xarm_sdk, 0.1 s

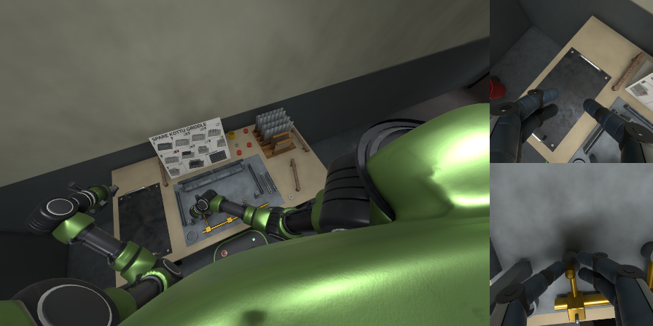R 354 114 46, 1 -1 -100, -3 -100 1, 15, tips 0 -16 145, 12 15 147, -12 15 146. L 481 414 356, 32 30 -90, 57 -82 -7, 30, tips 0 24 146, 12 -23 147, -12 -23 147. Base. Camera 92 -24 1003, 44 -19 -88, -39 -92 0
right.set_servo_cartesian([353.8, 114.2, 46.5, 179.2, -0.3, -1.7])
right.set_gripper_position(98)
right.move_thumb(0.0, -16.4, 145.5)
right.move_index(11.5, 15.2, 146.7)
right.move_middle(-11.5, 15.3, 146.4)
left.set_servo_cartesian([480.8, 413.9, 356.4, -175.9, -25.8, 33.3])
left.set_gripper_position(202)
left.move_thumb(0.0, 23.8, 145.5)
left.move_index(11.5, -23.3, 146.7)
left.move_middle(-11.5, -23.3, 146.7)
base.move(0.0, 0.0, 0.0)

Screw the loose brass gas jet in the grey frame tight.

right.set_servo_cartesian([352.8, 118.9, 46.5, 176.3, -0.2, 30.7])
right.set_gripper_position(97)
right.move_thumb(0.0, -15.8, 145.4)
right.move_index(11.5, 14.7, 146.8)
right.move_middle(-11.5, 15.5, 146.3)
left.set_servo_cartesian([481.0, 414.2, 356.2, -175.9, -25.8, 33.3])
left.move_thumb(0.0, 23.9, 145.2)
left.move_index(11.5, -23.3, 146.2)
left.move_middle(-11.5, -23.3, 146.2)
base.move(0.0, -0.1, 0.0)
